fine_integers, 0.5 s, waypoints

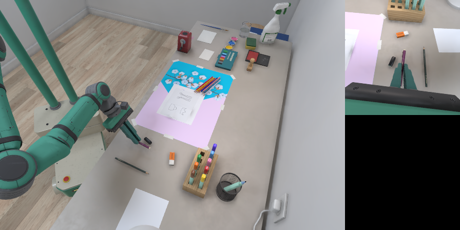R 297 392 54, 41 34 -85, 63 -78 0, 8. Camera 822 354 891, -57 23 -79, 36 93 1
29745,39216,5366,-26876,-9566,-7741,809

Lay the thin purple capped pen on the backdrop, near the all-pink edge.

25490,51128,5922,-26326,-10564,-7621,0
